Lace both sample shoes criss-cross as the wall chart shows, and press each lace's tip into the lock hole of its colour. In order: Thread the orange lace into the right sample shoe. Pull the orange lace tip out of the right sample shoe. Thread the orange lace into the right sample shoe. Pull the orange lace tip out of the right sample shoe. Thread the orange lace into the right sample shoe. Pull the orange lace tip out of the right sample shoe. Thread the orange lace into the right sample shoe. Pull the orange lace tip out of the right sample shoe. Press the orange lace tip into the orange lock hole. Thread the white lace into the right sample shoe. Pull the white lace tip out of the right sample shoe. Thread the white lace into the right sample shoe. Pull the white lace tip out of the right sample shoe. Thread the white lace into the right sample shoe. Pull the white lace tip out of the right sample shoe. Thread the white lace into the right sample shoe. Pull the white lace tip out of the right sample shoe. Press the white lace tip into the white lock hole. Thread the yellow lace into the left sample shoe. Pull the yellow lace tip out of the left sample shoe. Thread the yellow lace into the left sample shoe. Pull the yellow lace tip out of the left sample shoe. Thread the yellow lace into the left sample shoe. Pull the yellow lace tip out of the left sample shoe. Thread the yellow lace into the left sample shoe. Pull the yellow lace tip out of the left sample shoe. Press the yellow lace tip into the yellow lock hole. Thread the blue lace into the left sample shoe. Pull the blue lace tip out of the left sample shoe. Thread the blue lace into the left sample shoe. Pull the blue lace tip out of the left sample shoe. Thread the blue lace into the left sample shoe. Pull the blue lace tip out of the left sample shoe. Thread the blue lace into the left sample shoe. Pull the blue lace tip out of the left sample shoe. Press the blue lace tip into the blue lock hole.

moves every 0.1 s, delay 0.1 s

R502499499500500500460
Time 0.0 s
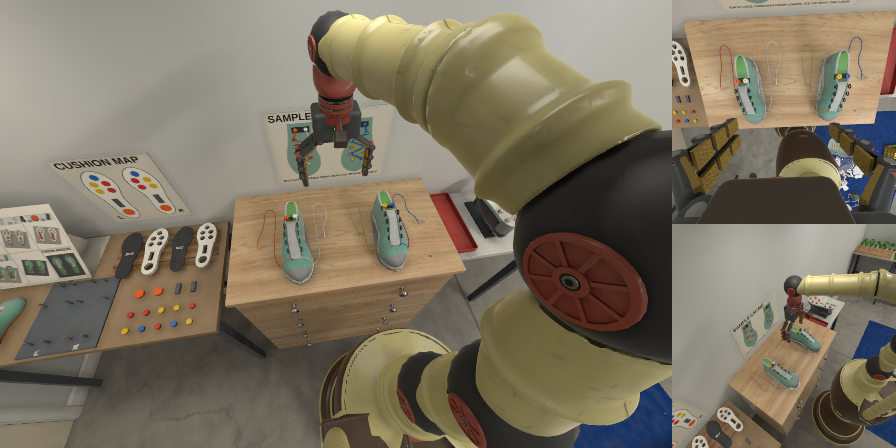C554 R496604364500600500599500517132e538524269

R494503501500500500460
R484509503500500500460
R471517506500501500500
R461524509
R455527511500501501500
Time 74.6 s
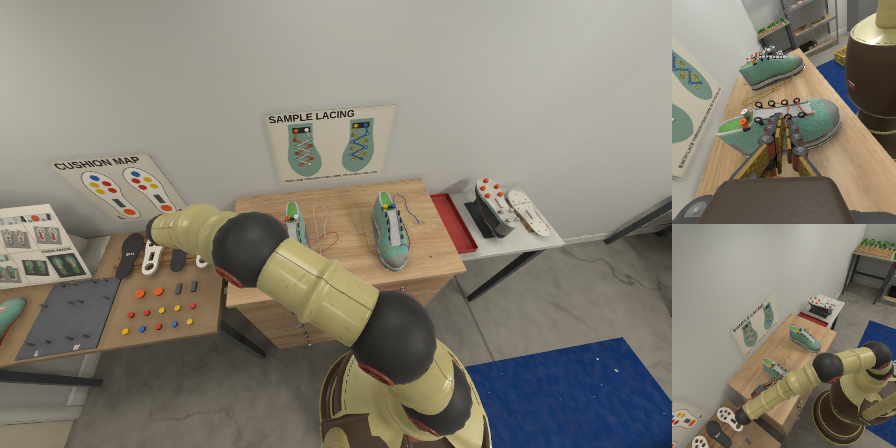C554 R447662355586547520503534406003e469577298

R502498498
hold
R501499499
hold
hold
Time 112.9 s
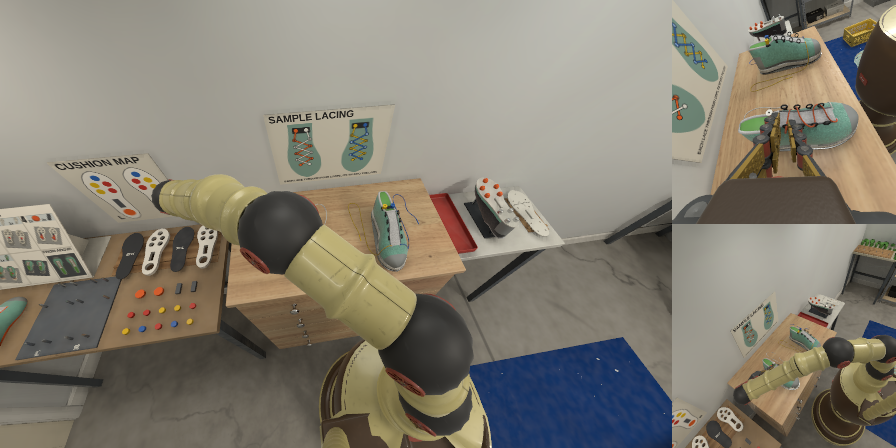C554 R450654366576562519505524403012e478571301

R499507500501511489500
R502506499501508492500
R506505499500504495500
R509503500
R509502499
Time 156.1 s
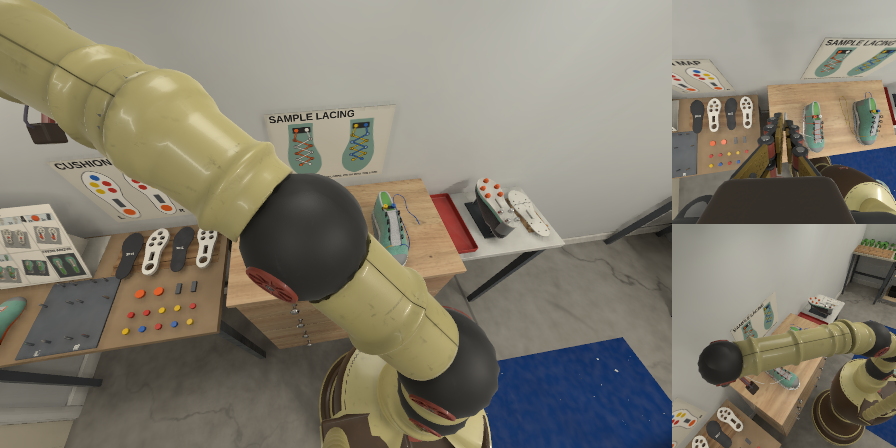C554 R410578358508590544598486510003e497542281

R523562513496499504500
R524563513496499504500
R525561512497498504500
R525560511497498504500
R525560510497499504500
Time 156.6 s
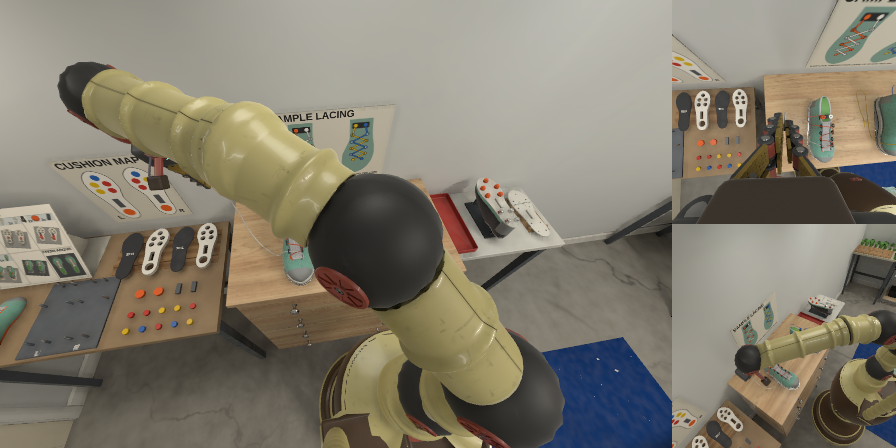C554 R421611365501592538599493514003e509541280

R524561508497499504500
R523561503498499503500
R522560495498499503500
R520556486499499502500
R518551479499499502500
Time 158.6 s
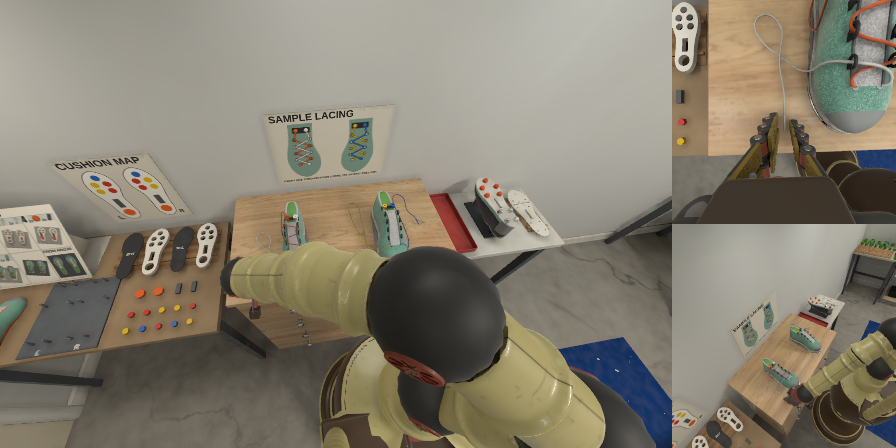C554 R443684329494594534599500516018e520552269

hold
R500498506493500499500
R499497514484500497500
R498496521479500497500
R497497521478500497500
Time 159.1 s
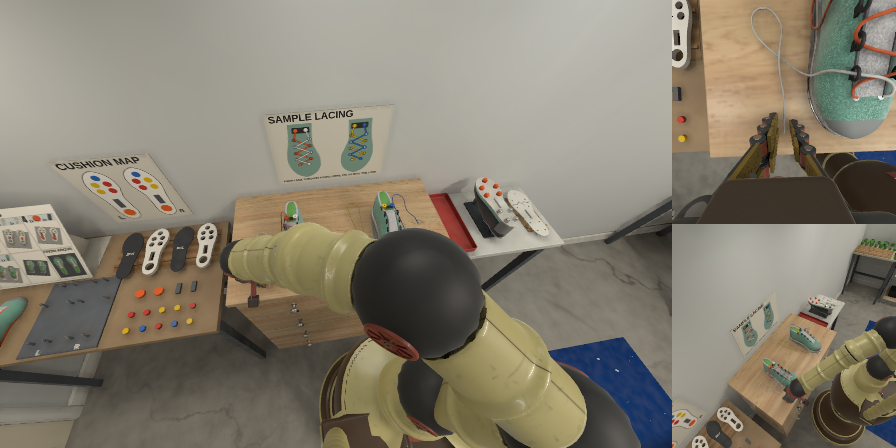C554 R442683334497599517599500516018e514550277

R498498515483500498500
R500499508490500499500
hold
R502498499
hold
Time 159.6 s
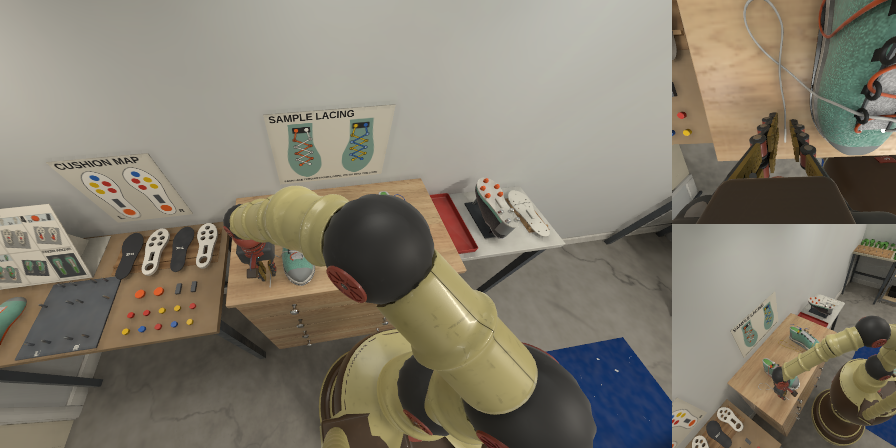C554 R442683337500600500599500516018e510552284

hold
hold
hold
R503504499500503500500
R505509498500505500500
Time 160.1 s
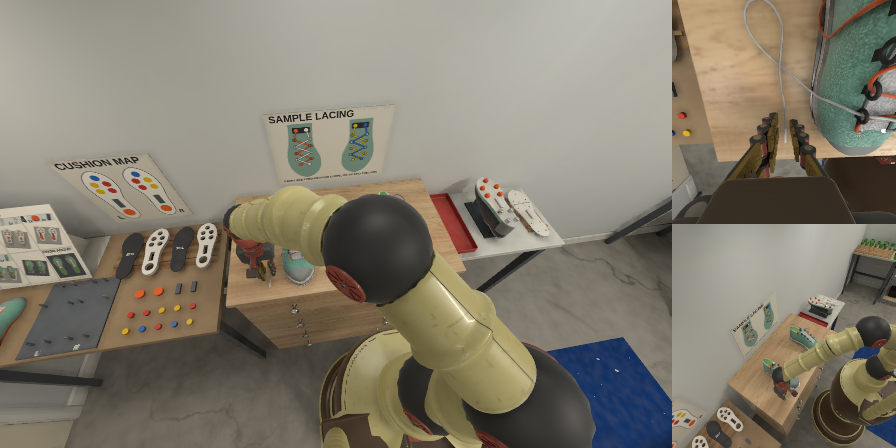C554 R442684338500600500599500515018e509552285

R504511498500504500500
R502508499
hold
R501503499500501500491
R501503499500501500491
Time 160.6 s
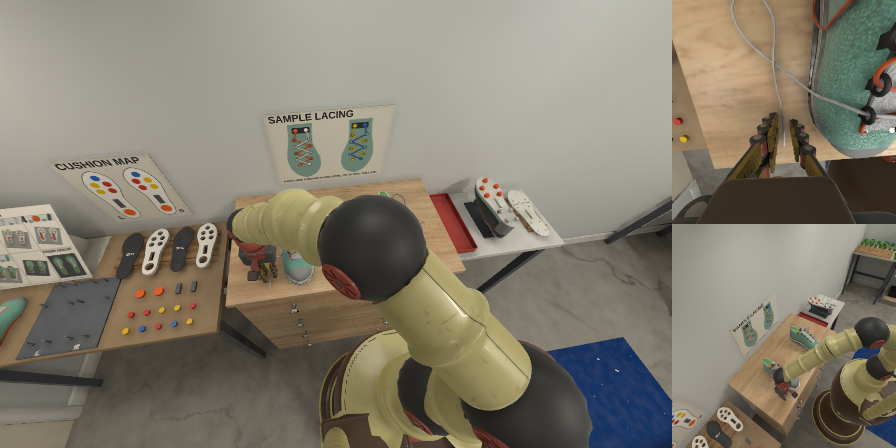C554 R442687338500600500599500511018e508554286

R501503499500500500491
hold
hold
R502503499500500500484
hold
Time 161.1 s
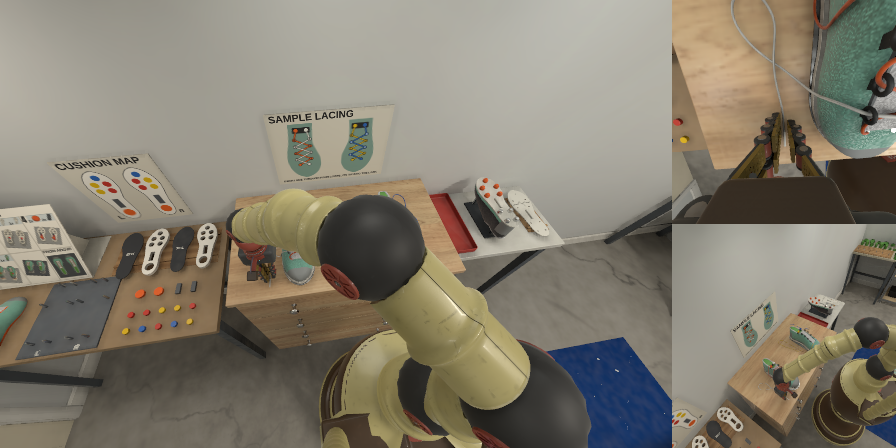C554 R442687338500600500599500511003e508554286

hold
hold
hold
hold
R502491499500499501500
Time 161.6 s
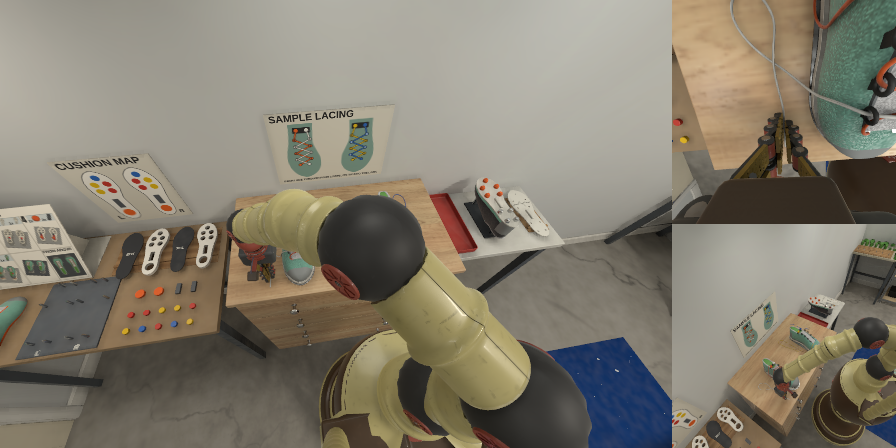C554 R442687338500600500599500511002e508554286

R502481500501496501500
R502473502503486503500
R505474503504475503500
R506477505505469504500
R506478506506467504500
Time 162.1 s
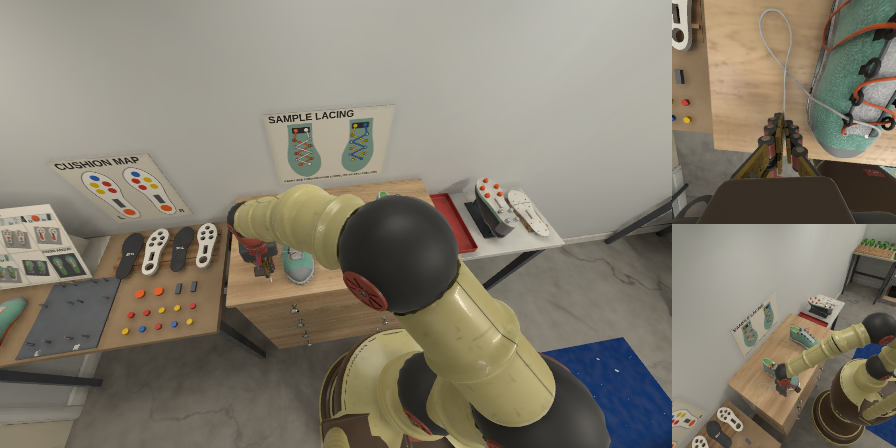C554 R444677339494600504591504540002e515548281

R506479506507467503500
R506479506508467503500
R506480506509467502500
R506481505510467502500
R506482505510467502500
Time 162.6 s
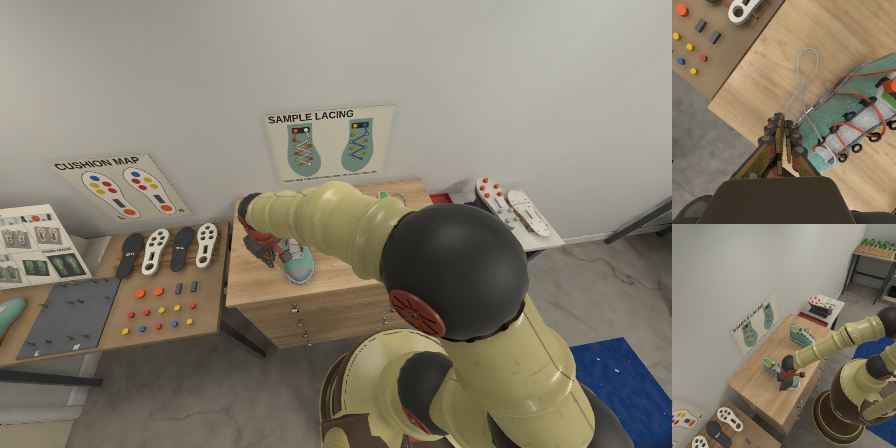C554 R446667342484598512553498585002e525544274

R506483505510467501500
R506484506511468500500
R506484506512468500500
R507484506513468499500
R509485507513470499500
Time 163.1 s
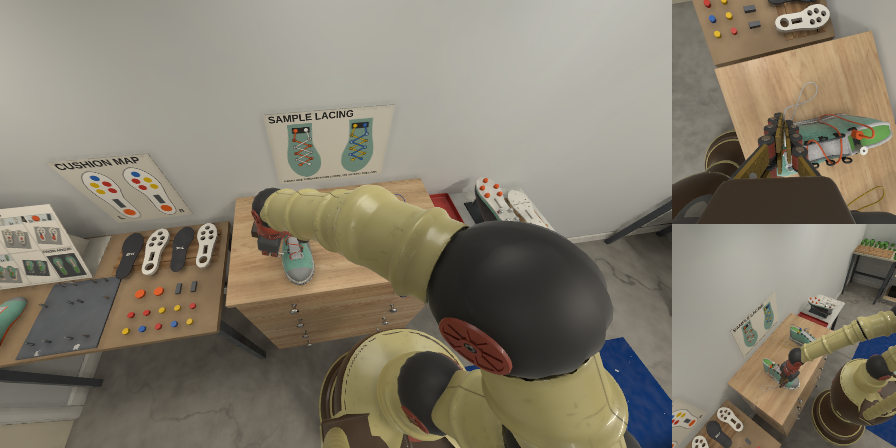C554 R449659346474594520498479598002e533542268

R514492510510477499500
R518499513507485499500
R520506513503493499500
R517507511
R512505507
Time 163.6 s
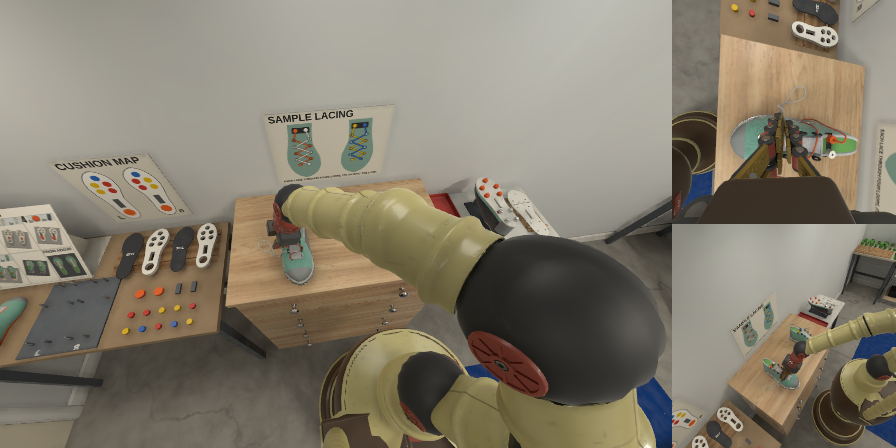C554 R456659351470593523475469592002e536542266

R507501503
R504499501
R503499500
hold
hold
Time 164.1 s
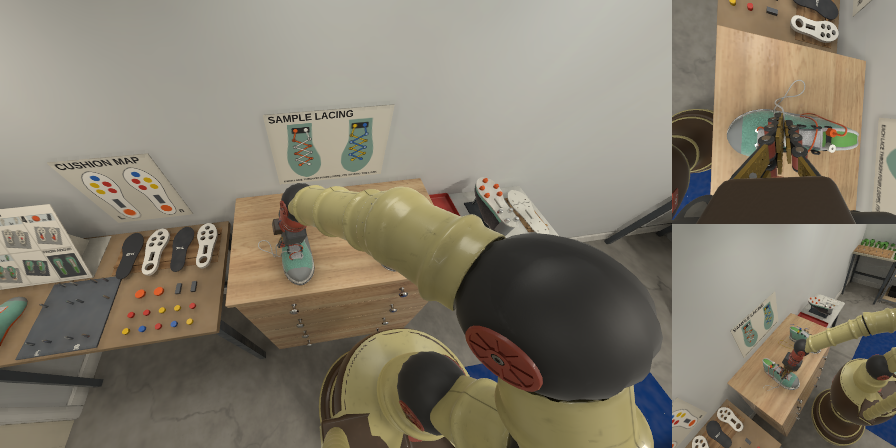C554 R458659352470593523475469592002e536542267

R501499500
hold
hold
hold
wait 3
Re500504499
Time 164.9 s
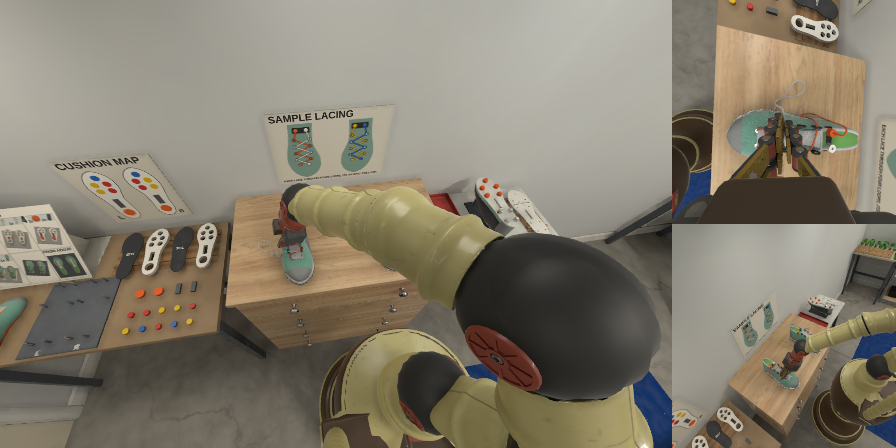C554 R458660352470593523475469592002e536542267

hold
hold
hold
hold
hold
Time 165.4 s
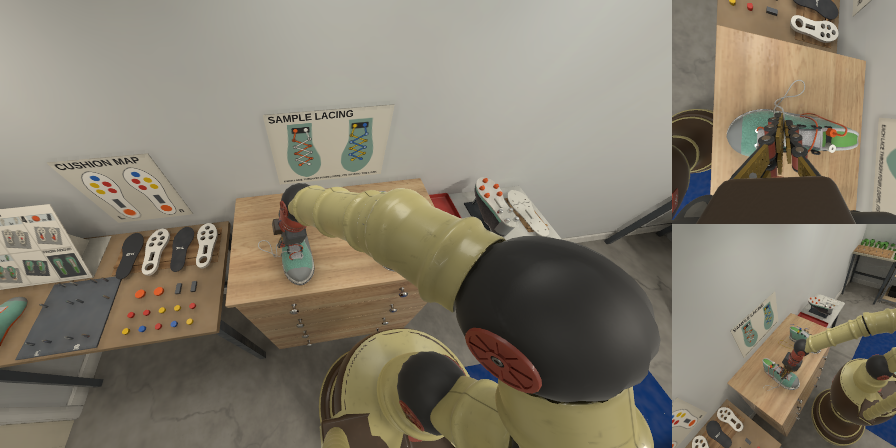C554 R458659352470593523475469592002e536543266

hold
hold
hold
hold
hold
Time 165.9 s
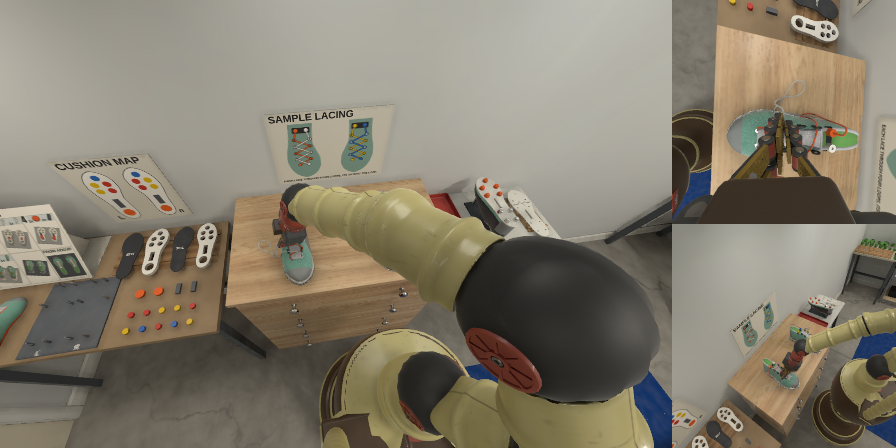C554 R458659352470593523475469592001e536543266

hold
hold
hold
hold
hold
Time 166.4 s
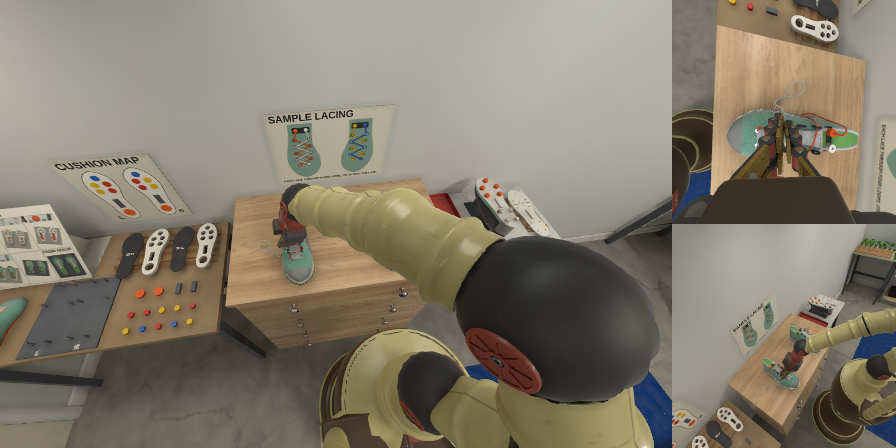C554 R458659352470593523475469592001e536543266

hold
hold
hold
hold
hold
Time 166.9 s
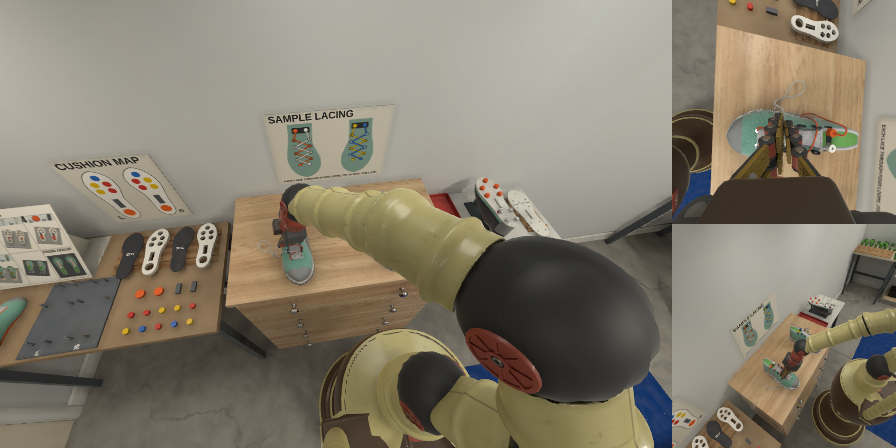C554 R458659352470593523475469592001e536543266

hold
hold
hold
hold
hold
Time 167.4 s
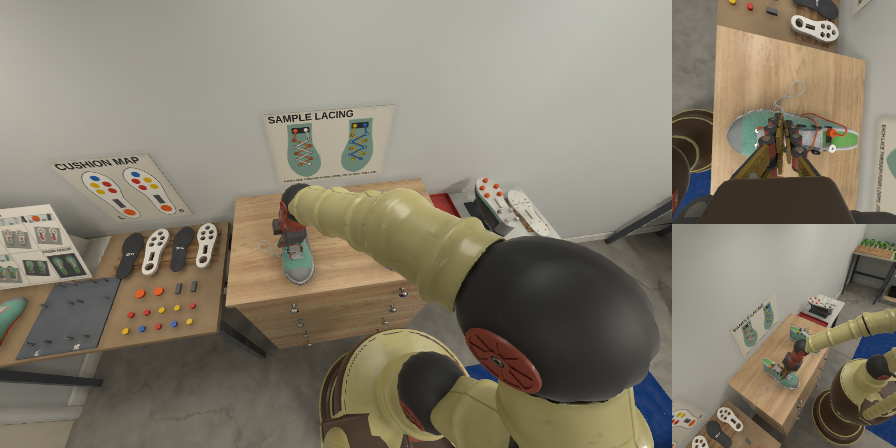C554 R458659352470593523475469592001e536543266

hold
R502500500
R502503500
R503504499
R504503500
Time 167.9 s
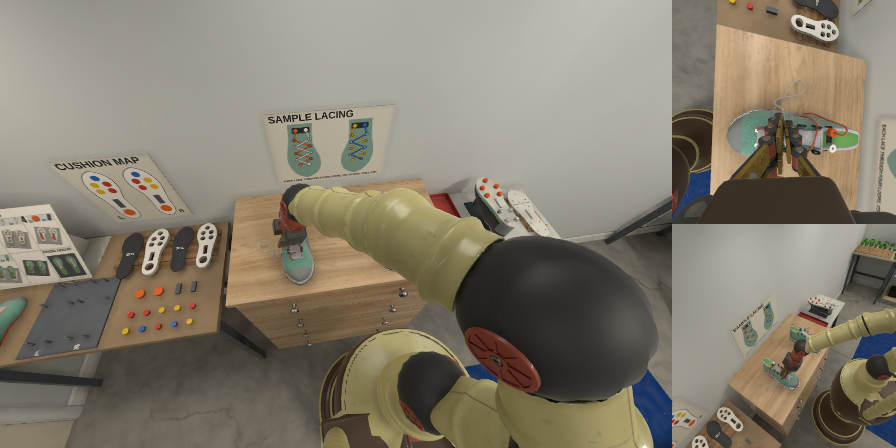C554 R458660353470593523475469592001e536543267

R505500501
R505500501
R505500501
R506500501
R506499501
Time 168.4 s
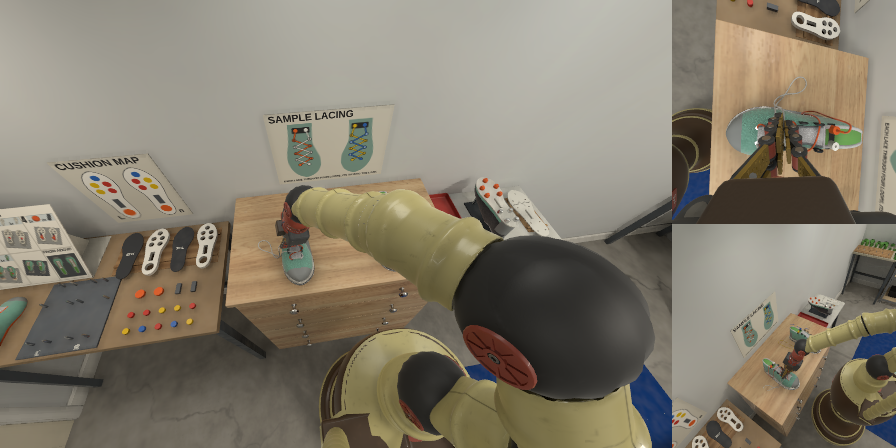C554 R460661353470593523475469592001e536543267

R506500501
R506500502
R506500502
R506499501
R506500501
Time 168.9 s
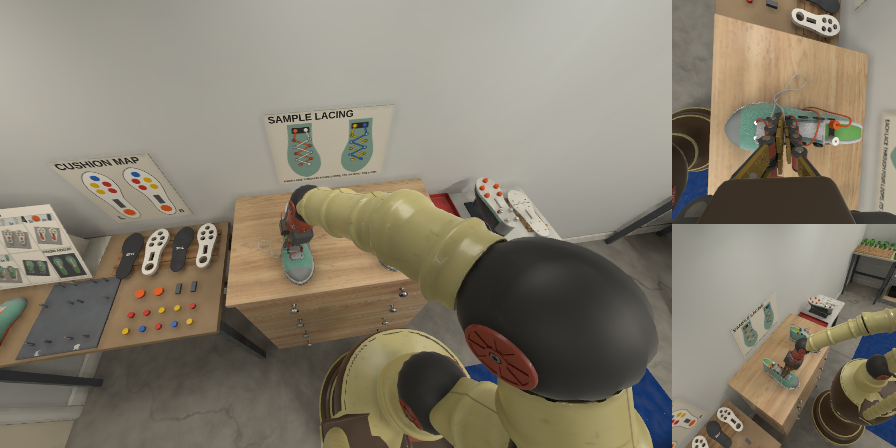C554 R462662354470593523475469592001e537544266

R505500501
R504500501
hold
hold
R502499500500500500514
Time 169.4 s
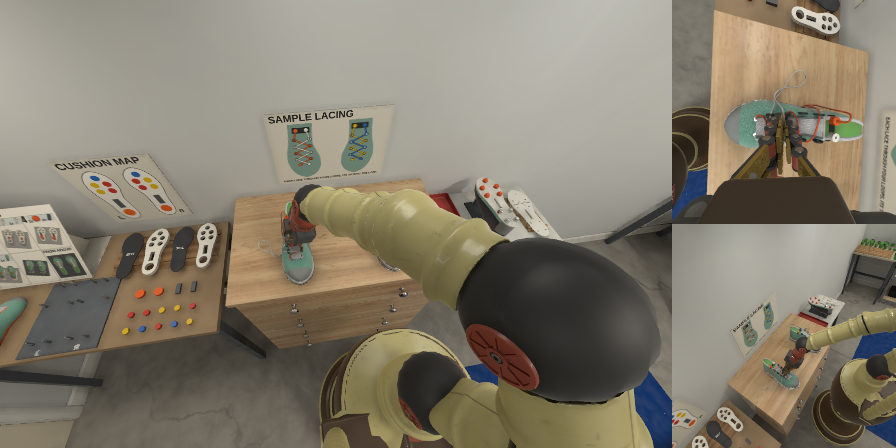C554 R463662354470593523475469592001e537544266

R502499500500500500511
hold
hold
hold
hold
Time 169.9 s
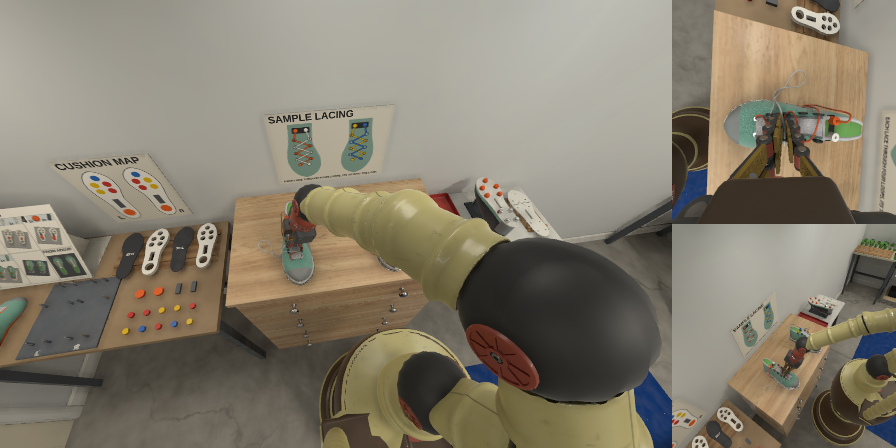C554 R463662354470593523475469592012e537544266

R503497499500500501500
R507490498499499504500
R511484497497499509500
R515486499495498516500
R515494501493498523500
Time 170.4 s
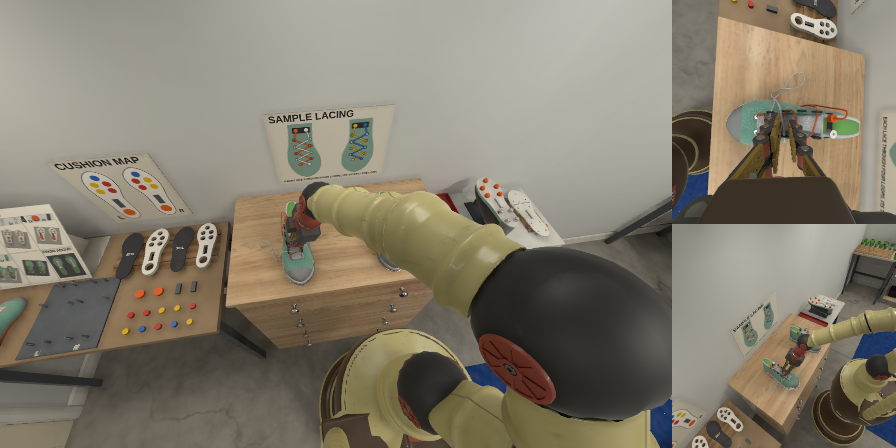C554 R466658354462590520477470592012e541544262

R513499504492498525500
R511499505492498525500
R509499505494498520500
R507500504497499512500
hold
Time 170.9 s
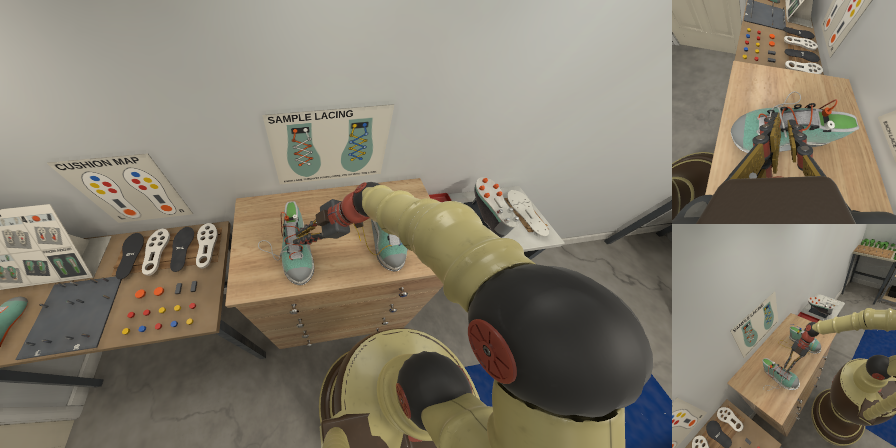C554 R471657356429570508484474595012e541552266

R502500500
hold
hold
Re500508497
Re500508497
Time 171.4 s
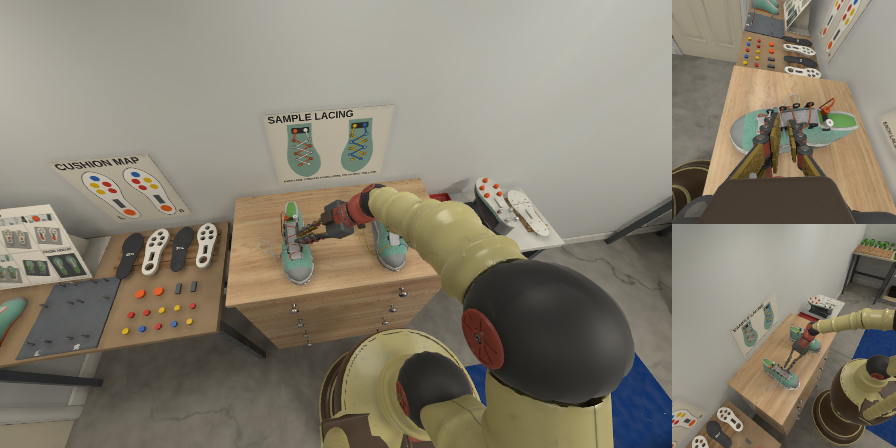C554 R472658356428569508484473595012e541553266

hold
hold
hold
hold
hold
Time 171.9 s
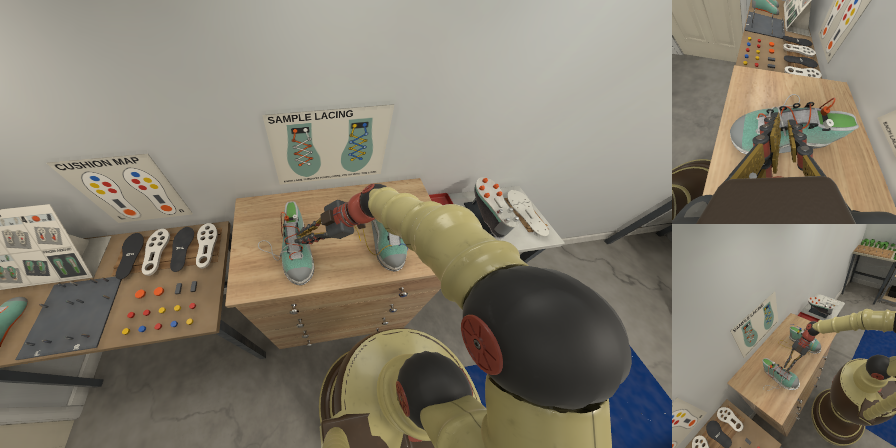C554 R472658356428569507484474595012e542554265

hold
hold
hold
hold
hold
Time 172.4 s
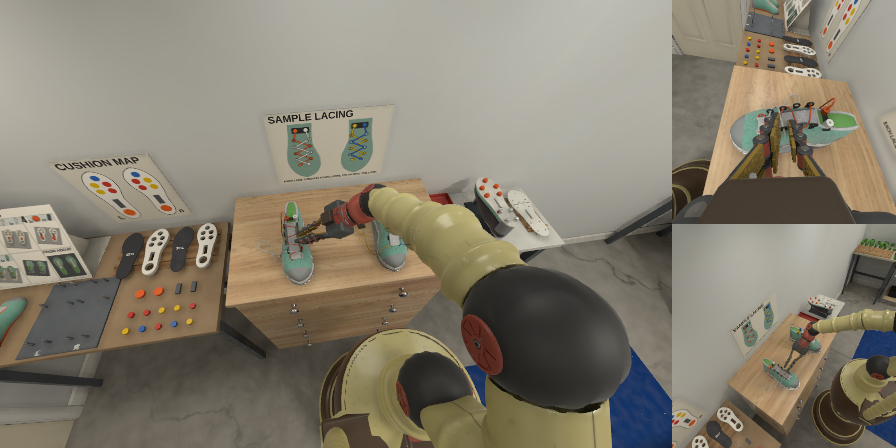C554 R472658356428569507484474595012e542554265

hold
hold
hold
hold
hold
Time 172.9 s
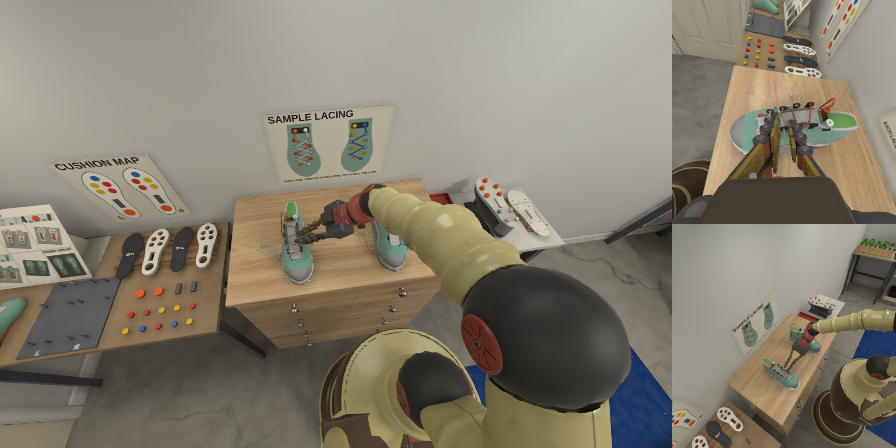C554 R472658356428569507484474595012e541554265

hold
hold
hold
hold
hold
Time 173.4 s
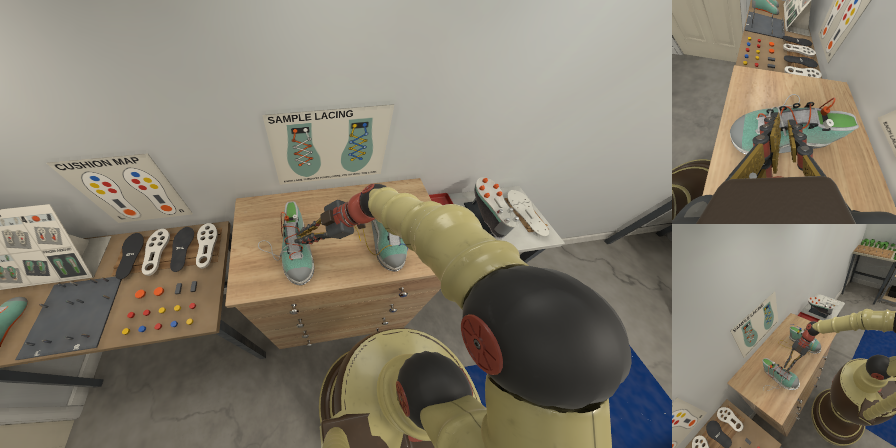C554 R471658356428569507484474595012e541554265

R503502501498496505500
R505506503496493509500
R507509505496491511500
R506508506497491512500
R506508505497491513500
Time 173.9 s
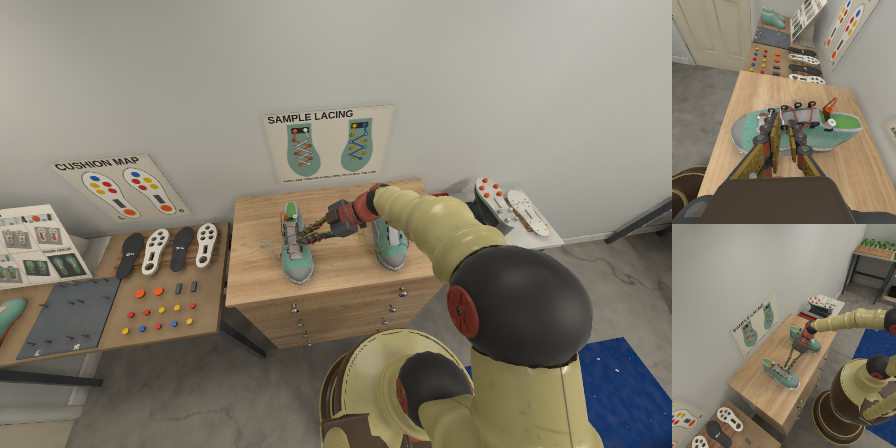C554 R473660357421561497478476594012e541559278

R505507504497493512500
R501506502498495508500
R497504499499497504500
R495503497500499502500
R496503498
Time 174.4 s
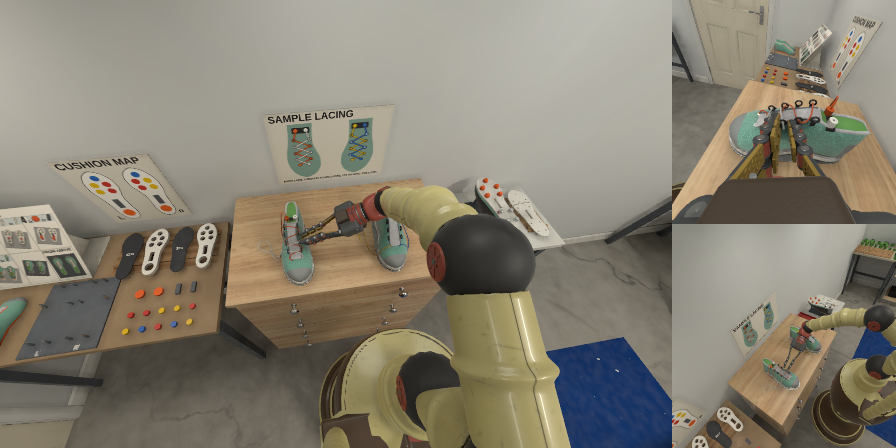C554 R473664358414548486472476593012e541564288

R498501499
hold
hold
R501499499500500500488
R502498500
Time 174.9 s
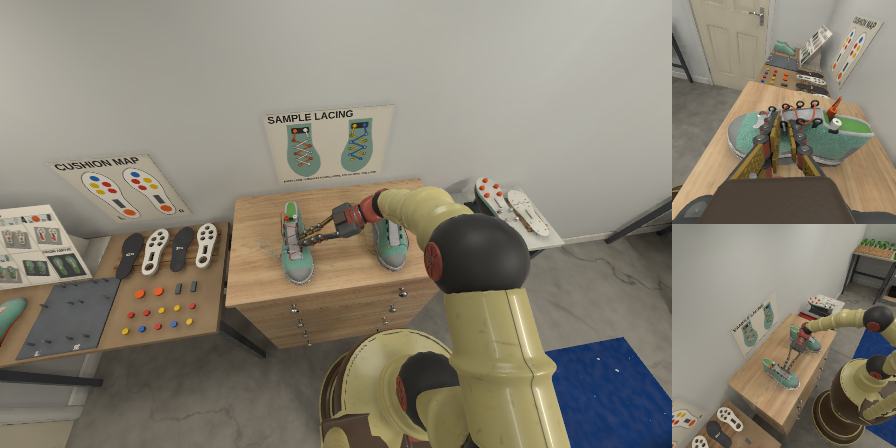C554 R472665358413548487472476593012e541565288

R503497500
R505496501
R509496501
R512496503
R516497504
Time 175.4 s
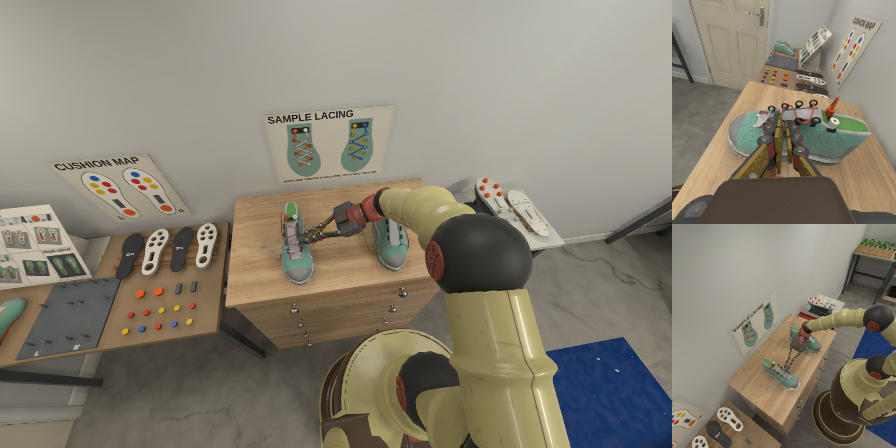C554 R474664359413548487472476593004e542564288

R517497504
R512498503
hold
hold
hold
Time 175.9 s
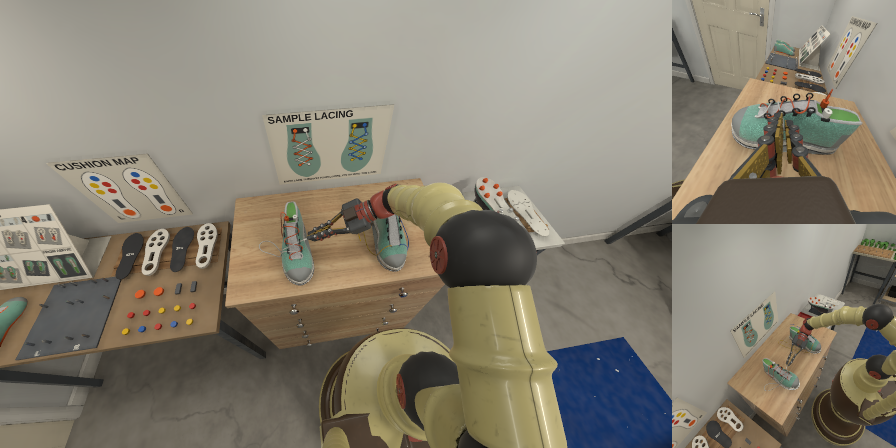C554 R479663361413548487472476593003e543564289

hold
hold
hold
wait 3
R511489501500505495500
R521478503500510489500
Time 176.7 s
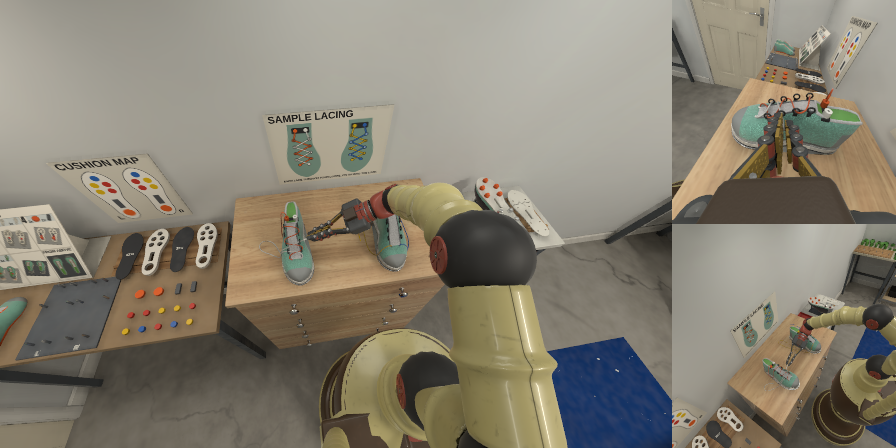C554 R480662361414550489474477594003e543563287

R528464504497515485500
R528457503493518485500
R525448504487522486500
R523442503482524489500e499476458
R522438502480526491500
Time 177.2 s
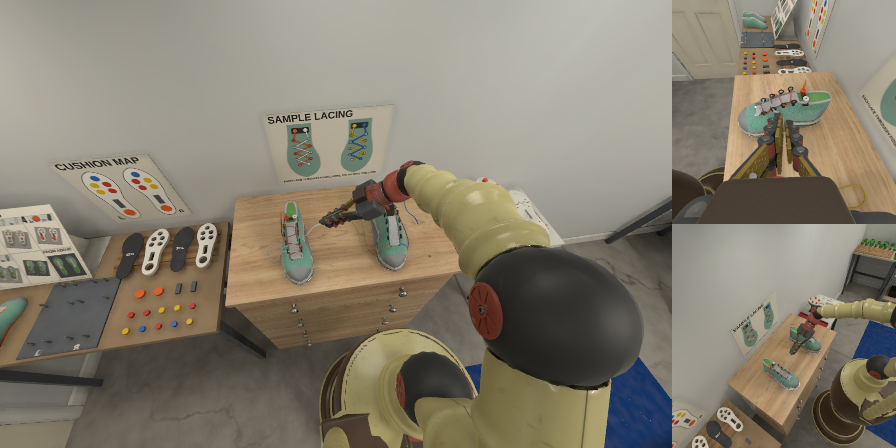C554 R493640363428569506504495600003e543549265

R523437501481528492500
R523437502482529492500
R522436502483530493500
R522437502483530494500
R522437502485531495500
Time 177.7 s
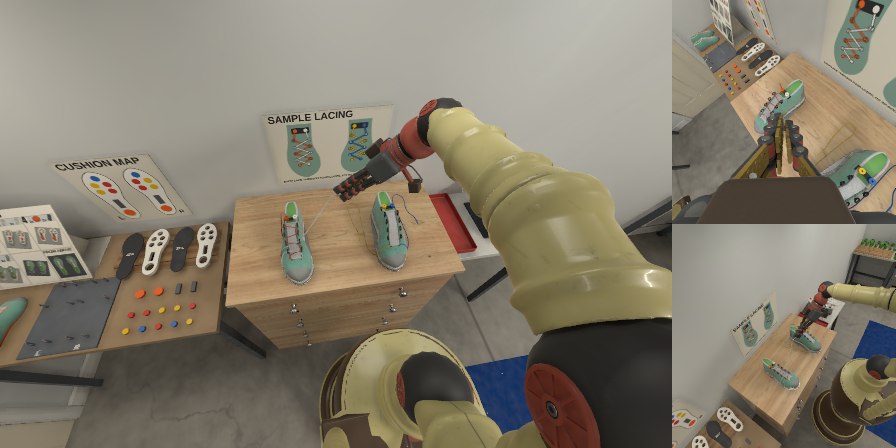C554 R504608364444581516554521582003e543539250

R523437502487532496500
R523437501488533496500
R522439501489532497500
R520444503491530498500
R514458511494523499500
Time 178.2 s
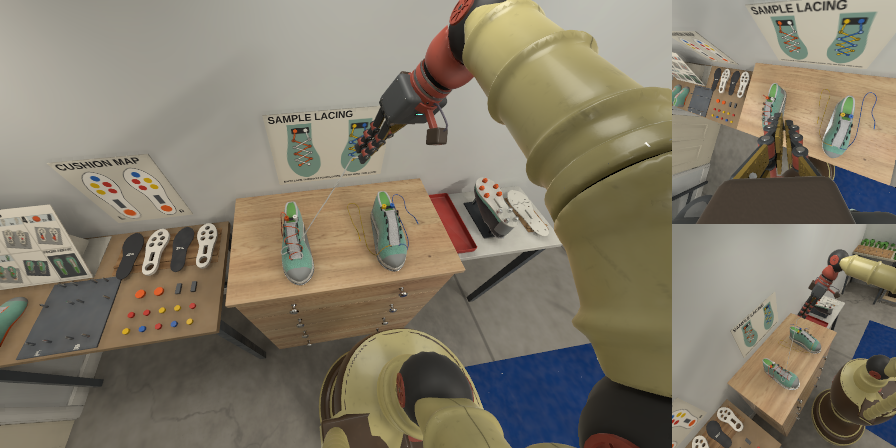C554 R514578364461588526589529535003e543534244

R507472519496516499500
R501488527498508500500
R496498531500503500500
R493511528501501499500
R491520521501501498500
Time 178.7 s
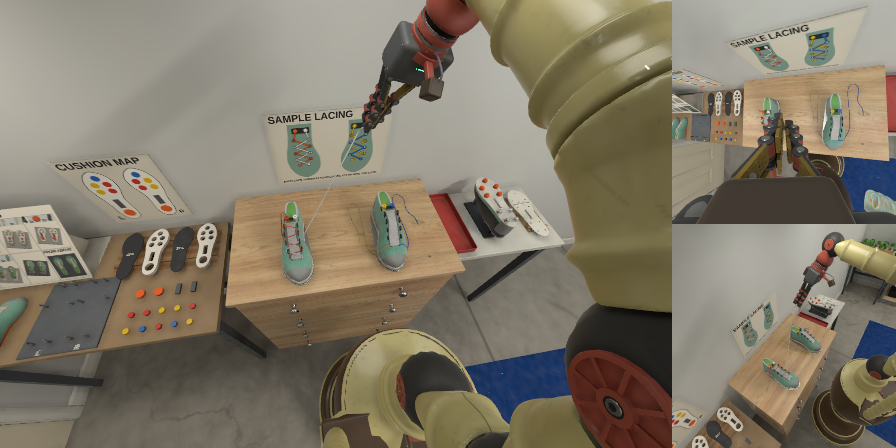C554 R514572376467590528594528521003e543531255

R488536511501501496500
R485549503502501495500
R481559498502501494500
R480561497502501493500
R480563498501501493500
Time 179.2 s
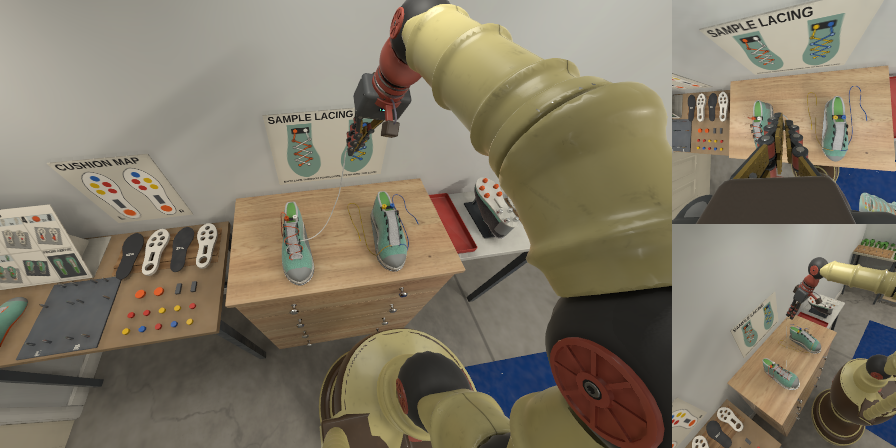C554 R505597379476592531596519519003e543534256

R480564498501501493500
R481565498501501493500
R481564497502501493500
R483564492501501494500
R485563486501500495500
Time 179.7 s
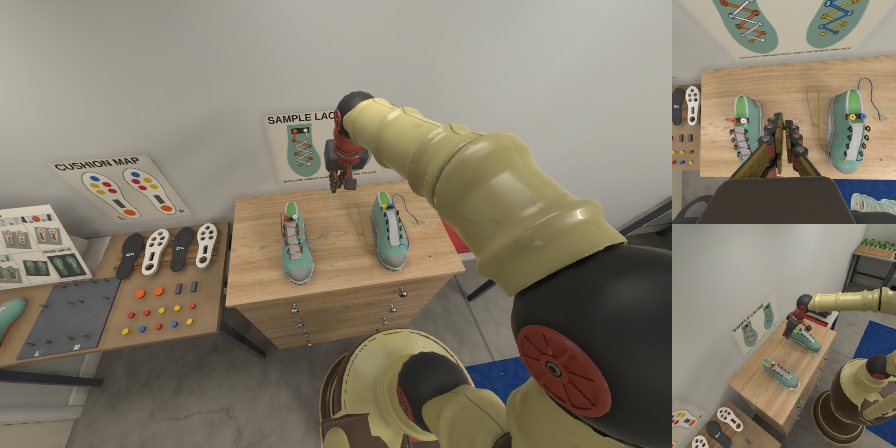C554 R495630378489594533598506517003e541538262

R489559480501500496500
R492554475501500497500
R496550469
R499547465500500499500
R501544462
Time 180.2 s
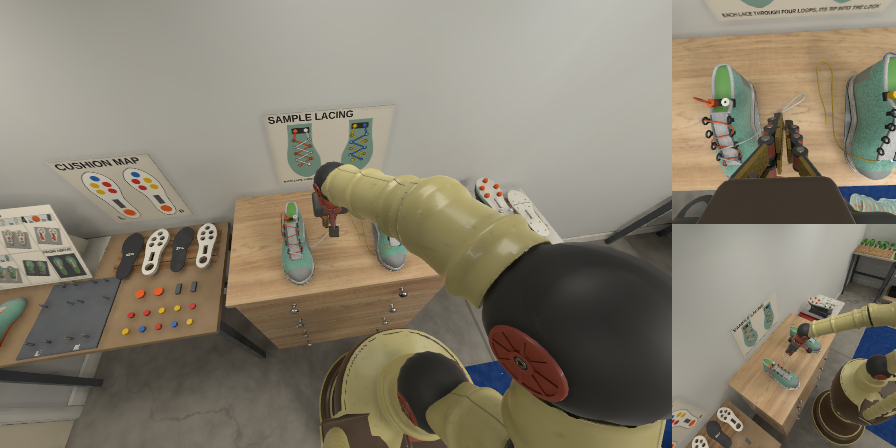C554 R491659366494594534599500516003e540542263

R501543461
R502542461
R502540462
R502533466
R503524470
